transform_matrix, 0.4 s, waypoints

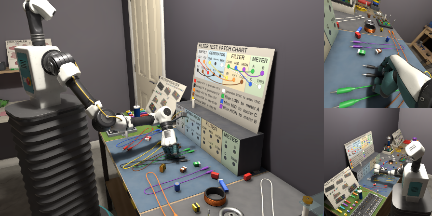R 332 -622 20, 19 -24 -95, -79 -61 0, 10, tips 17 29 106, 18 65 108, 7 43 74, -10 40 66, -21 39 60. Base. Camera -493 -1337 637, 68 67 -32, 69 -72 -3
matrix: 0.580 -0.792 0.189 0.332 -0.754 -0.610 -0.243 -0.622 0.308 -0.002 -0.951 0.020; gripper: 0.010; thumb: 0.017 0.029 0.106; index: 0.018 0.065 0.108; middle: 0.007 0.043 0.074; ring: -0.010 0.040 0.066; little: -0.021 0.039 0.060
base: 0.000 0.000 0.000

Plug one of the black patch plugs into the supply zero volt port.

matrix: 0.596 -0.779 0.196 0.342 -0.741 -0.627 -0.242 -0.634 0.311 -0.001 -0.950 -0.005; gripper: 0.011
